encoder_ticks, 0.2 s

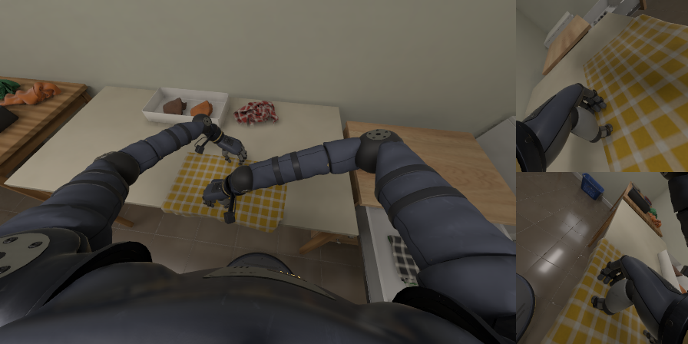R joints 74 1 -112 98 55 -36 25, 326 182 868, 0 0 -100, 4 100 0, 34, tips 15 22 124, 21 71 125, 4 71 125, -13 72 122, -28 74 110. L joints 52 34 -67 62 -80 65 99, 559 179 817, 0 -1 -100, 4 100 -1, 34, tips 15 -23 124, 21 -71 125, 4 -71 125, -13 -72 122, -27 -74 110. Torso joints 764. Base. Head 8 58. Camera 118 10 1461, 52 7 -85, 14 -99 0
2895,2059,776,3163,2671,1638,2335,34,15,22,124,21,71,125,4,71,125,-13,72,122,-28,74,110,2640,2433,1290,2751,1142,2789,3179,34,15,-23,124,21,-71,125,4,-71,125,-13,-72,122,-27,-74,110,764,0,0,2048,2139,2708

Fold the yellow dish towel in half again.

2894,2060,776,3163,2671,1638,2335,34,16,22,124,21,71,125,4,71,125,-13,72,122,-28,74,110,2639,2432,1290,2749,1142,2789,3177,34,15,-23,124,21,-71,125,4,-71,125,-13,-72,122,-27,-74,110,764,0,0,2048,2139,2708
